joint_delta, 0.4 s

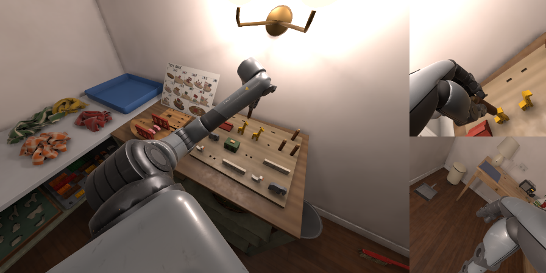R joints 82 120 -67 119 -101 95 -95, 421 -437 341, 0 0 -100, 36 -93 0, 96, tips 17 -13 122, 29 106 123, 6 107 125, -18 107 121. L joints 31 39 -4 101 25 -94 33, 637 372 228, 0 -1 -100, -95 -32 0, 9, tips 16 -35 123, 25 -60 124, 6 -61 124, -14 -43 57. Torso joints 657. Base. Head 52 46. Camera 100 64 613, 43 55 -72, 78 -62 0

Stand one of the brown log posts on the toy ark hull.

Rt500500500 L401551628539567508412491t502483494i499509497m500507497r500500500 B500500500
